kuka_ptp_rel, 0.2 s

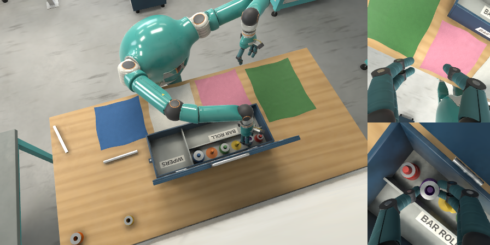R joints 129 29 -87 55 -88 71 -55, 693 35 52, 32 10 -94, 33 -94 1, 31, tips 0 -24 145, 12 24 146, -12 24 146. L joints 123 95 -51 125 -65 106 -25, 401 268 214, 19 1 -98, 0 -100 -1, 58, tips 0 38 145, 12 -37 147, -12 -37 147. Torso joints 343. Base. Camera 783 -454 1180, -31 24 -92, 65 76 -2

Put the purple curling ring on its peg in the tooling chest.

R: PTP_REL {A1 -0.67, A2 -0.10, A3 -0.25, A4 0.27, A5 -0.43, A6 -0.71, A7 0.33}
R: GRIP(16.7)
L: GRIP(57.3)
